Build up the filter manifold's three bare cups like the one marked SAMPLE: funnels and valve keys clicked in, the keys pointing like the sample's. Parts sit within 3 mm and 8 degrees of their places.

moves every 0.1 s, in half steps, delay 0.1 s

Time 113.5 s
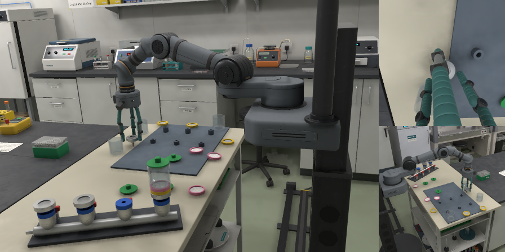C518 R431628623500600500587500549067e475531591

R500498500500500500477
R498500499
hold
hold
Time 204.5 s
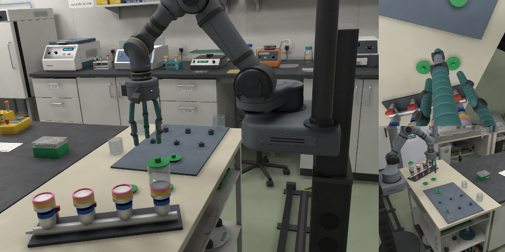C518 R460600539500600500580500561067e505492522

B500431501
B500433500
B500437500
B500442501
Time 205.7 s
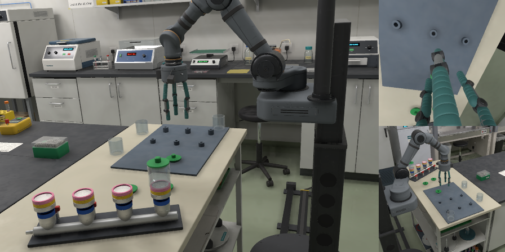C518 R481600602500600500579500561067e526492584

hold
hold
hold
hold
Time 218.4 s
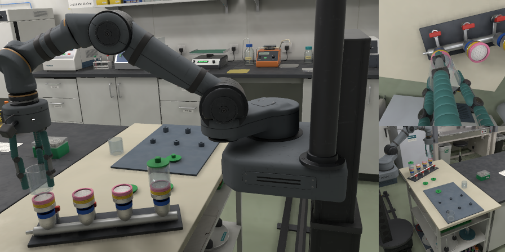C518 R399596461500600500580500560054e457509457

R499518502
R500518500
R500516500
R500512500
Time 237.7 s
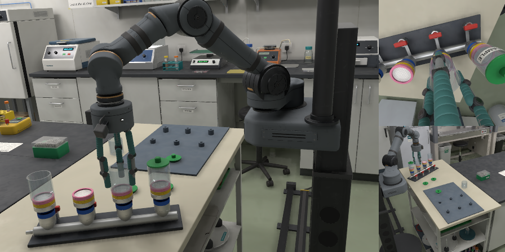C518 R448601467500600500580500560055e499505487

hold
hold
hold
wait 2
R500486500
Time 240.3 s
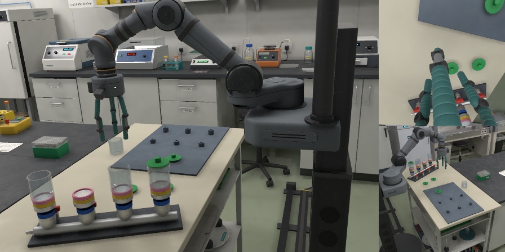C518 R430598546501600500580500560071e484504533

R473524607
R474524605
R473526607
R474526605
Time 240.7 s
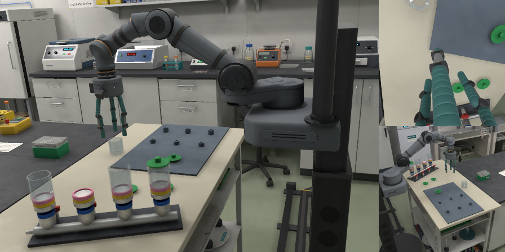C518 R425603569501600500580499560071e477511549

R474528605
R476528601
R476530594
R480532575
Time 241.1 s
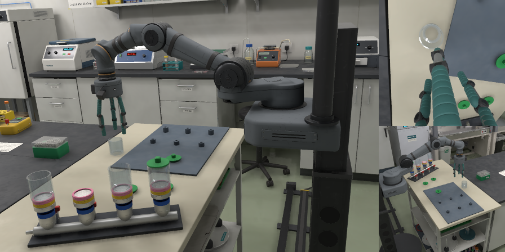C518 R419610594501600500580499560071e470526571

R484532555
R489528528500498503500
R495520509
R497510500
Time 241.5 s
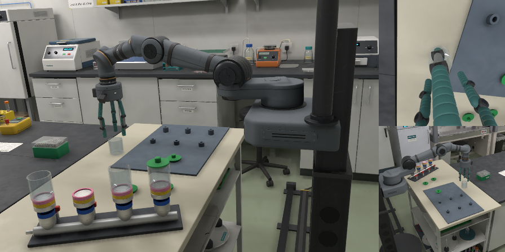C518 R417616604501600499580500560071e468533577

hold
hold
hold
R500510500
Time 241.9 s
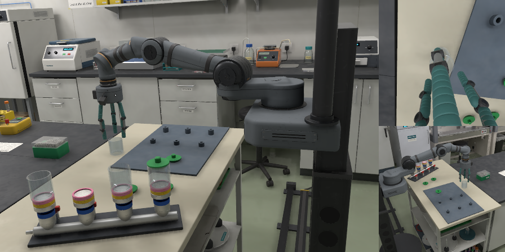C518 R416617604500600500580500561071e468534577

R500524503
R500540503
R499550502
R498548499e495534496
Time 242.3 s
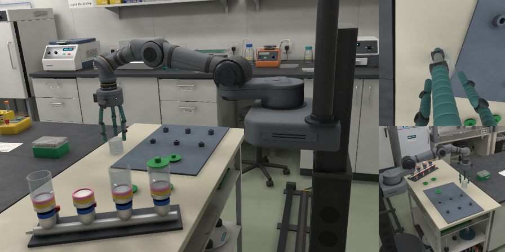C518 R417622604500600500580500561071e468536578

R498538499
R500524500
R500514503
R500506503
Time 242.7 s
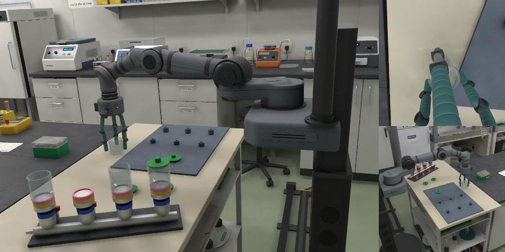C518 R417630604500600500580500561071e467543577

hold
hold
R500500500500500500477
hold
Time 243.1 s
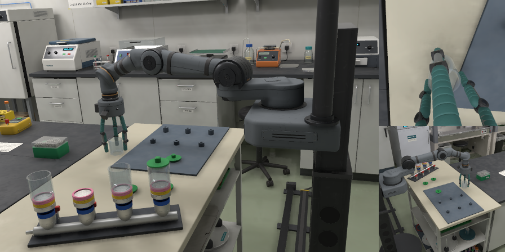C518 R416631604500600500580500561071e467543577

hold
hold
hold
hold
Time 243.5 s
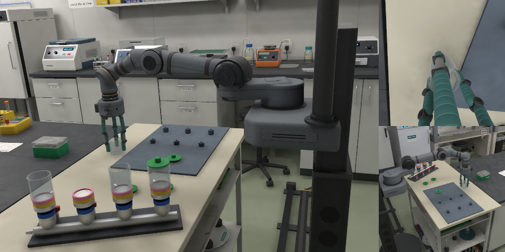C518 R416631604500600500580500561055e467543578

hold
hold
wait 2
R501486496
R506472490
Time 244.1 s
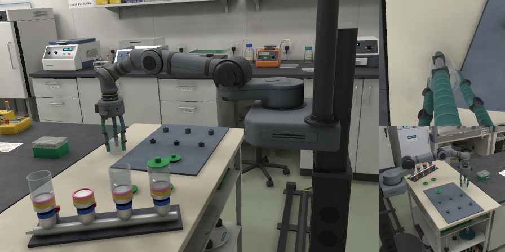C518 R416631604500600500580500561055e467543578

R522466463
R536470438
R536480438
R528490456
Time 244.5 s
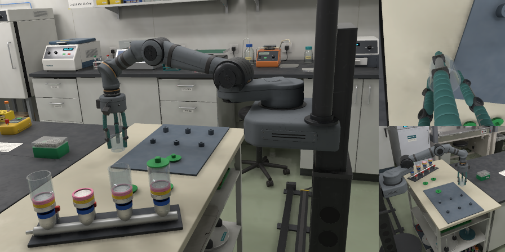C518 R420625597499600499580501561055e470532570

R514498481
R504500495
hold
hold
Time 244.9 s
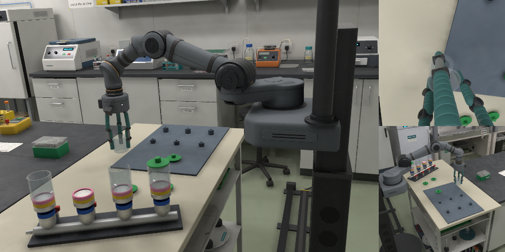C518 R424624592500600500580500561055e472527565

B500501500
B500506500
B500515500
B500526500
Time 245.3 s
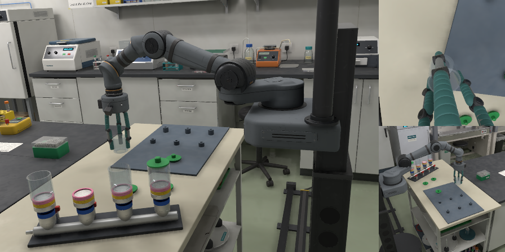C518 R424624590500600499580501561055e471527564

B500537500
R500500494503500500500 B500546500
R500500497 B501554500
B501560500
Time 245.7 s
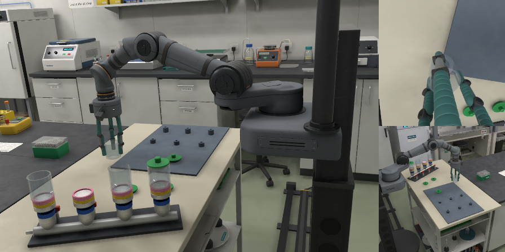C518 R418624574500600500580500561055e467527550

B500564500
B500567500
B500566500
B500566500
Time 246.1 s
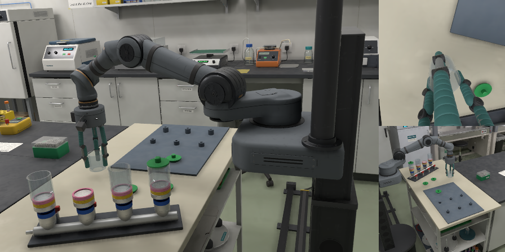C518 R409624547500600500579500561055e458527524

B500562501
B500558501
B501551500
B501543500
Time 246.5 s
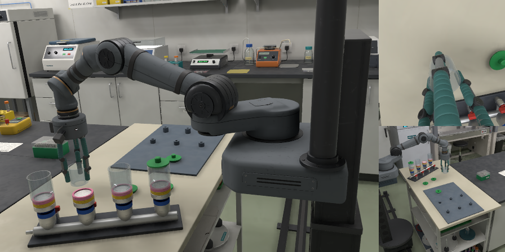C518 R400624519500600501579500561055e448527493

B500533500
B500523500
R502498504 B500512500
hold
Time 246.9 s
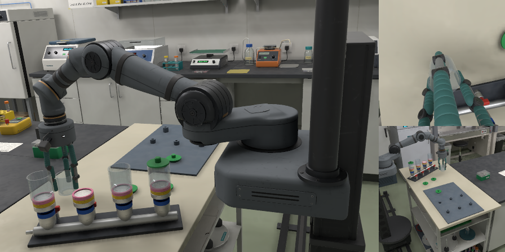C518 R397624509500600501579500561055e445527483

hold
hold
hold
hold
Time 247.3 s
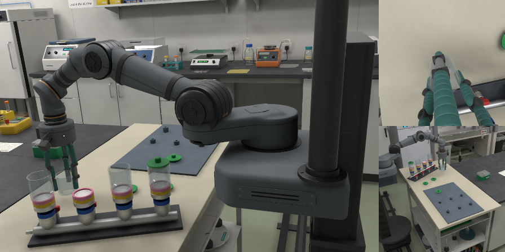C518 R397624510500600500579500561055e444527483

R503488497
R507474492
R517458475
R528446453
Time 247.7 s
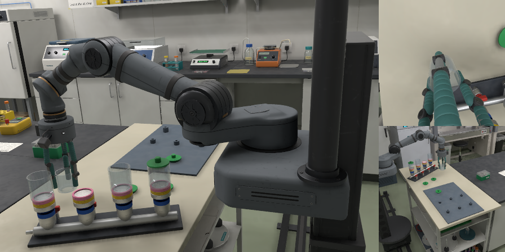C518 R398620508500600500579500561055e445525482

R536436438
R542436431
R543436429
R545438428
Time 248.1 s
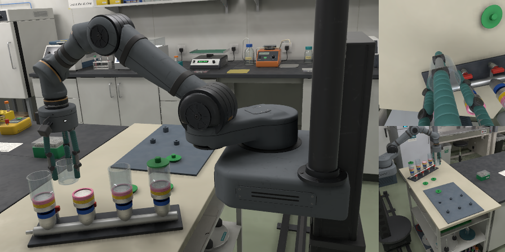C518 R405607495499600501579501561055e453511471

R545440428
R546440426
R546444426
R543452429
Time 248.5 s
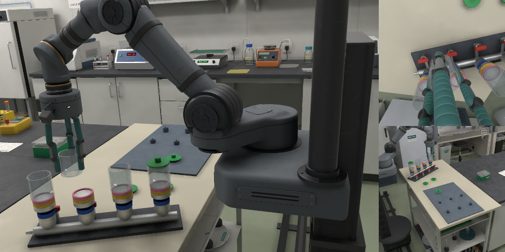C518 R414593479499600501579501561055e464499458

R540466436
R536482444
R527508457
R518530470
